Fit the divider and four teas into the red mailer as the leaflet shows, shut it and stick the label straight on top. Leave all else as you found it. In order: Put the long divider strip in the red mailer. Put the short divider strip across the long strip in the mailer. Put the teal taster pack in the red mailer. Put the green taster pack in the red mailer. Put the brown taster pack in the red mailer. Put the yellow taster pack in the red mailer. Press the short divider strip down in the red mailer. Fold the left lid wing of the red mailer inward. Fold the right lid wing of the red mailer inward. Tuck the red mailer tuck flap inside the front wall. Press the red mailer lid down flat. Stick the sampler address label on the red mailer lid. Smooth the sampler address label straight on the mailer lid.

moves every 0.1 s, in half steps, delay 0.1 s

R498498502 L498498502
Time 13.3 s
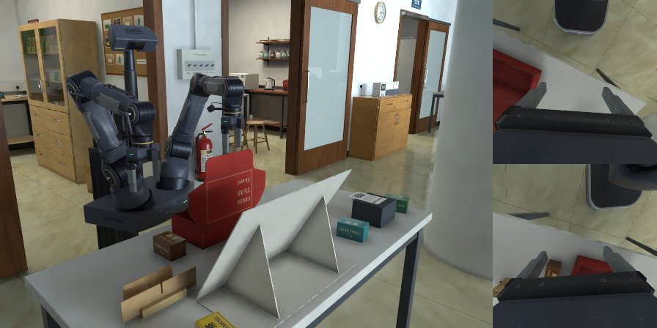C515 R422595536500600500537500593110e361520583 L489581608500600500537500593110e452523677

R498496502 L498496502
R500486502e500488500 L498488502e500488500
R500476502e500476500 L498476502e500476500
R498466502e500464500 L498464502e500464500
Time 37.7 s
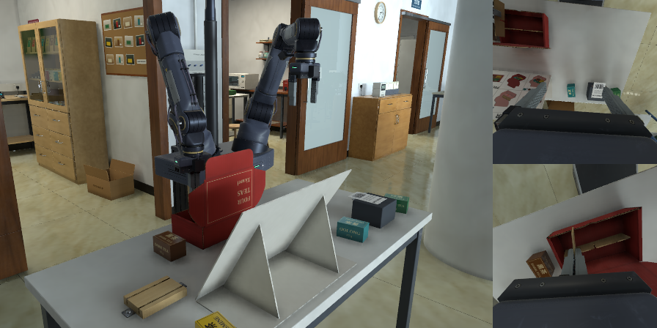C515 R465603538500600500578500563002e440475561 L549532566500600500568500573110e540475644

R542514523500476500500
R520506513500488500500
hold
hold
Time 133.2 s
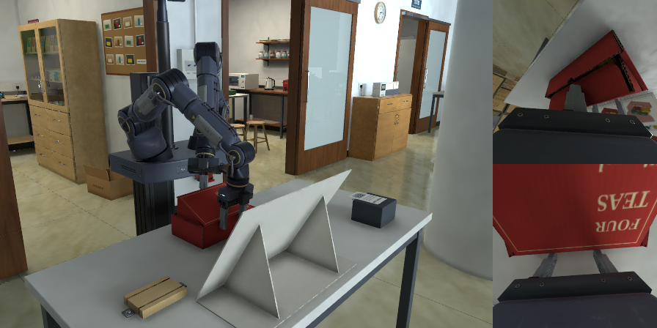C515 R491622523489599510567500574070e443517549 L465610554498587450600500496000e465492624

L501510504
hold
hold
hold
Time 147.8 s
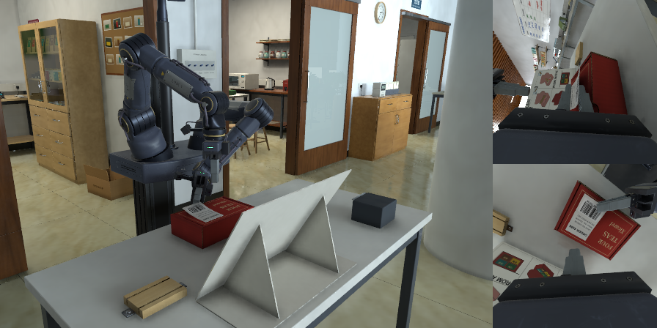C515 R479586520500600500513500599000e418491555 L461611539499517401481597517014e514546615

R492546512 L501488553
R490566516502500500500 L501482567
R488574516 L502476571500498500500
R488562512 L500474563
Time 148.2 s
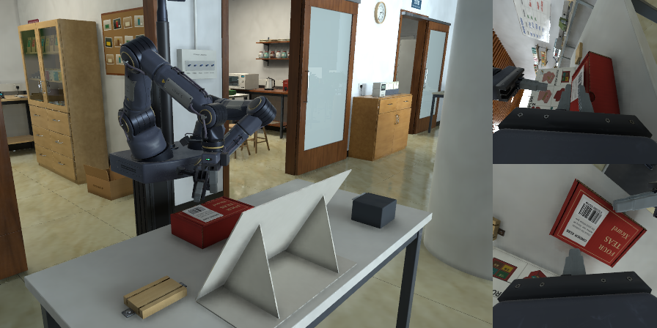C515 R477599522500600501513499599000e420495552 L461608552499518402481597517014e518544618

R491540510 L498476547500500500500
R497518507 L498484527
R499504504
hold
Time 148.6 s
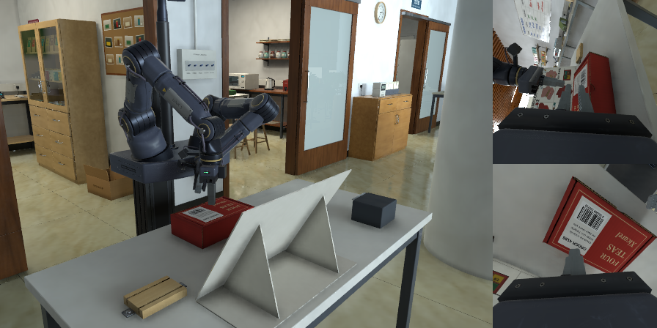C515 R476605523500600501513499599000e421497551 L461604558499518402481597518014e519542620

hold
R498520502
R496540503
R496544503500502500500
R500536502
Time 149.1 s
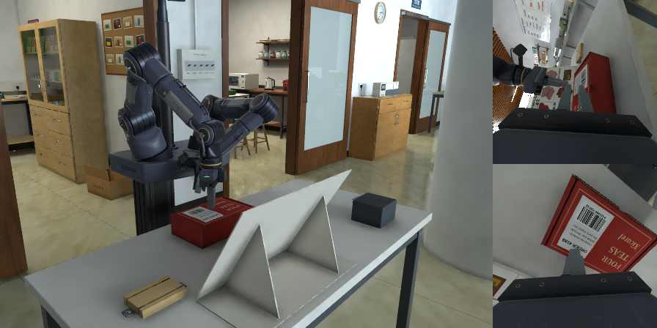C515 R475611523500600501513499599000e423500549 L461604558499518402481597518014e519542620

R500528502
R500524502
R498514502
R498506502
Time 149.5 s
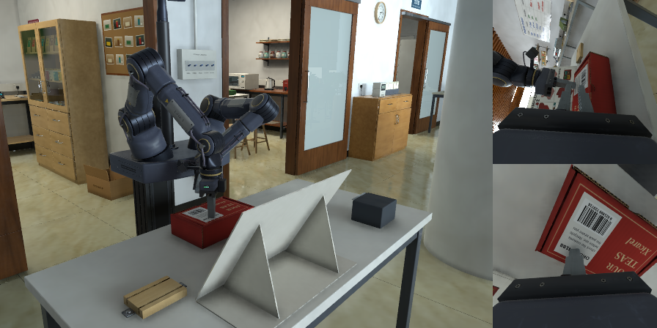C515 R475616523500600500513500599000e425502548 L461604558499518402481597517014e519542620

R495494505
R489484510
R477486522
R469498532
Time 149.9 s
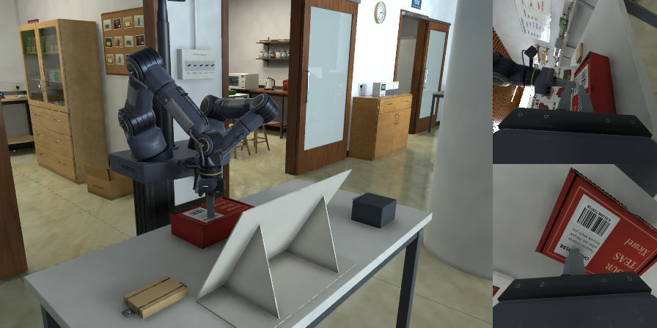C515 R475615524500600501513499599000e424501548 L461605557499518402481597518014e519542620

R478512524
R491518510
hold
hold
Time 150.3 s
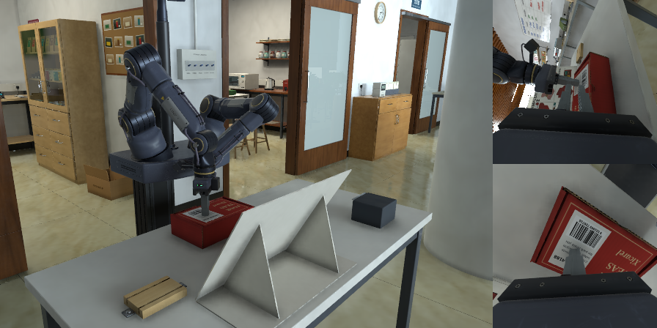C515 R470616528500600500513500599000e422499549 L461604558499518402481597517014e519542620

R497494505
R491484510
R479486522
R469498532
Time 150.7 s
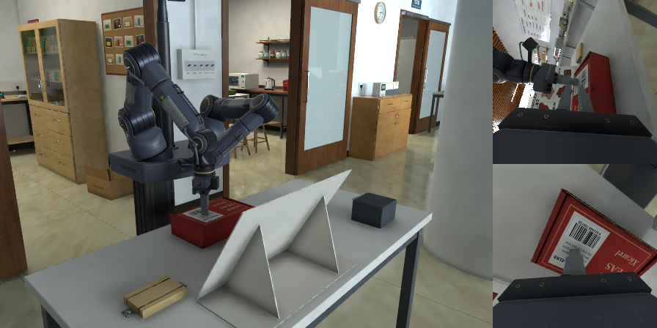C515 R469615528500600501513499599000e421498550 L461605557499518402481597518014e519542620

R476512524
R491518510
R498512502
hold
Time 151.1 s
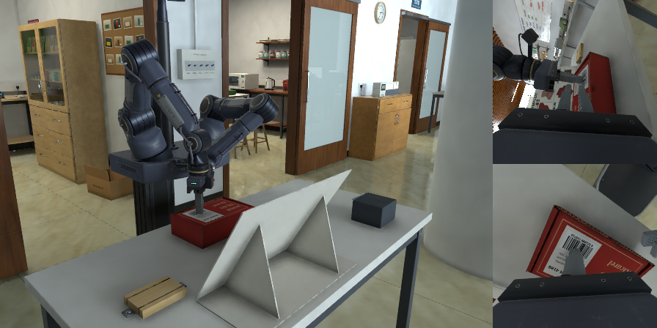C515 R465616533500600500513500599000e420496551 L461604558499518402481597517014e519542620

R497494505
R491484510
R479486522
R469498532
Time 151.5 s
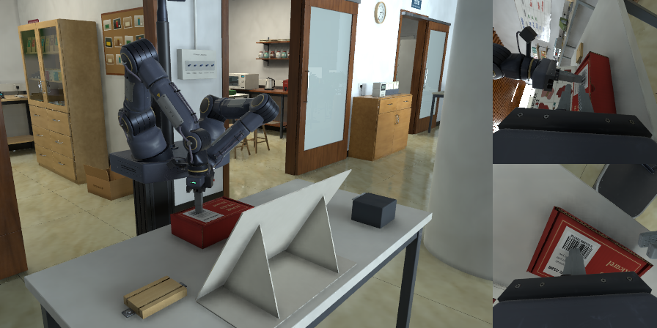C515 R464615534500600501513499599000e418494553 L461605557499518402481597518014e519542620

R475512522
R491518510
R498514502
hold
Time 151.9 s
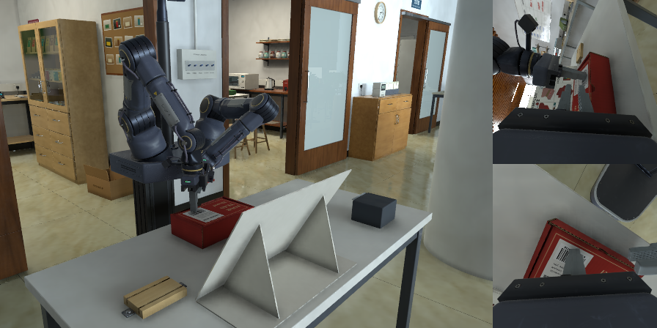C515 R460617537500600500513500599000e418493553 L461604558499518402481597517014e519542620

hold
R498480500500500500540 L500500502500500500540
R493448495500500500540 L500500502500500500540
R476418478498500500540 L498498502500500500540
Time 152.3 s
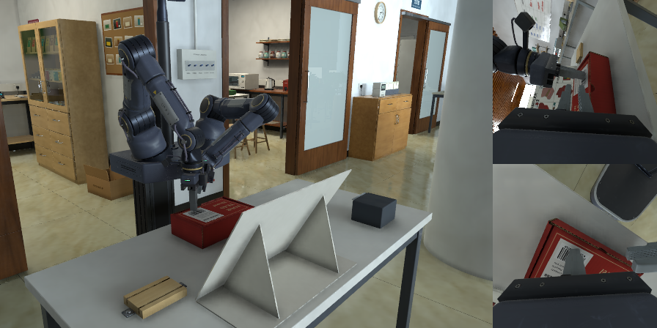C515 R459612537500600500513500599000e415490555 L461605557499518402481597518016e519542620

R455404463500500500540 L498496502500500500540
R436404458500500500540 L498498502500500500540
R422414460500500500540 L498498502500500500540
R417424465500500502540 L501498504500500500540
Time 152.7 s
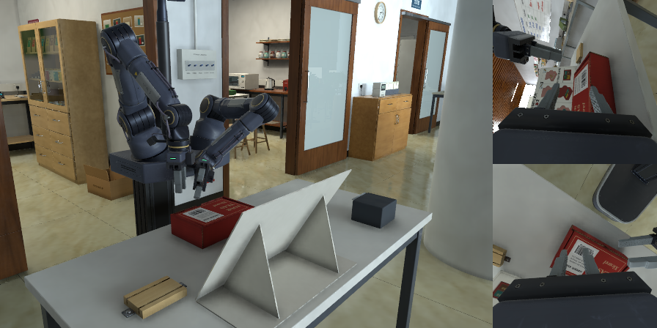C515 R449594529501600500513500599037e402483560 L461605558499518402481597518067e519542620

R420432469500500502540 L500498502500500500536
R439448478500500500540 L500500502
R457464485500500500538
R479484495
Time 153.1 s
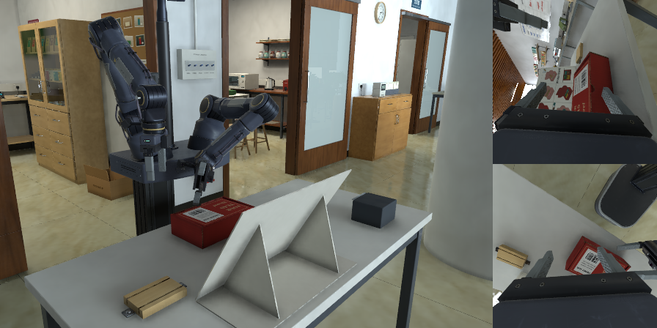C515 R434581523501600500513500599094e390478569 L461605558499518402481596518110e519542620

hold
hold
hold
hold
L501474516
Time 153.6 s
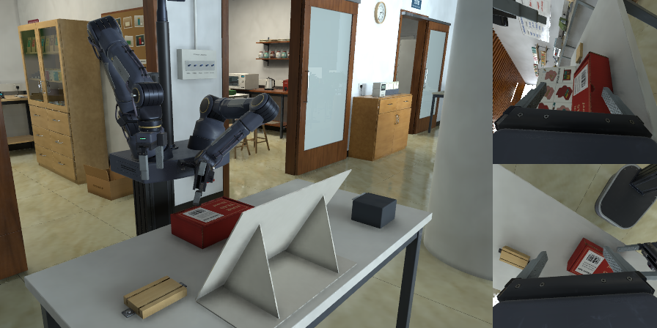C515 R432580522500600500513500599110e388477570 L461605558499518402481596518110e519542620

L501448528e504458513
L500430538e508442521
L499424541e506434525
L500436535e508448525
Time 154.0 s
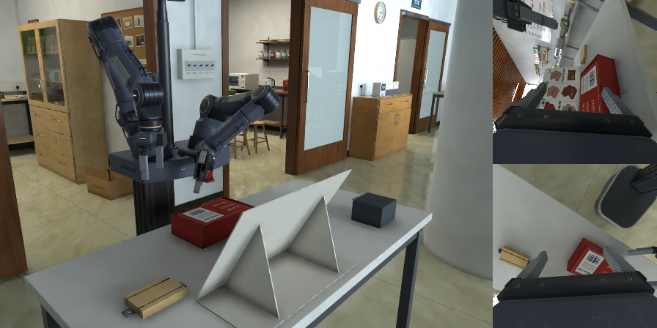C515 R432580522500600500513500599110e388477570 L461591565499518402481596518110e521530624

L500452524e503464520
R500498502 L500476514
hold
hold
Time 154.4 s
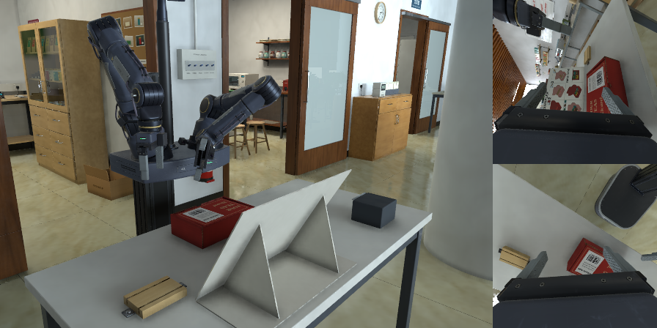C515 R432580522500600500513500599110e388477570 L461585568499518402481596518110e522525627

hold
hold
hold
hold
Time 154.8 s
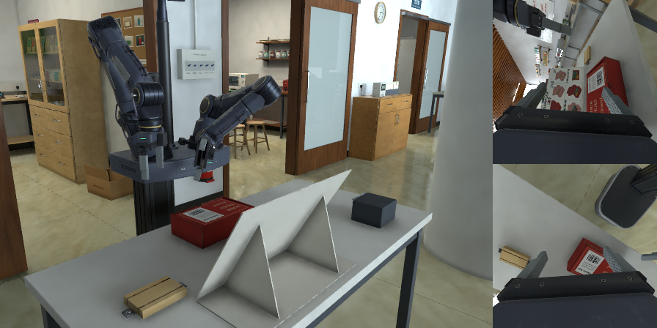C515 R432580522500600500513500599110e388477570 L461585568499518402481596518110e522525627

hold
hold
hold
hold
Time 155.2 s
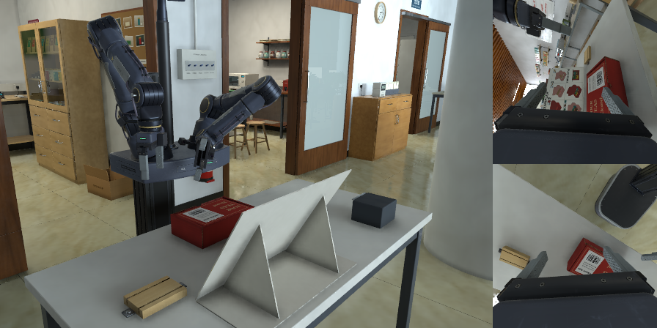C515 R432580522500600500513500599110e388477570 L461585568499518402481596518110e522525627

done
